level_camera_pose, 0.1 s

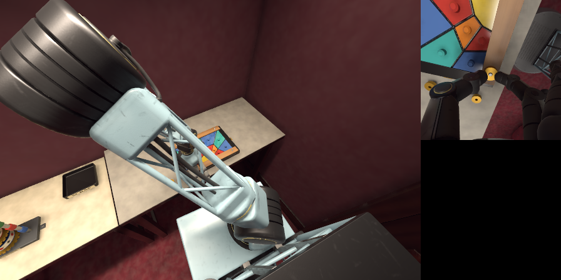R -106 781 414, 0 100 0, 68 0 -74, 12, tips 0 -18 173, 30 109 169, 0 17 175, -30 111 168. Base. Head -24 52. Camera 1704, 0 79 62, 100 0 0
R474695354500600500568500426012t500500500i500500500m500500500r500500500 B500500500 E500500

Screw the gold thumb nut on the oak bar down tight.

R473695354499600500578501437038t500487503i500513489m500514503r500514489
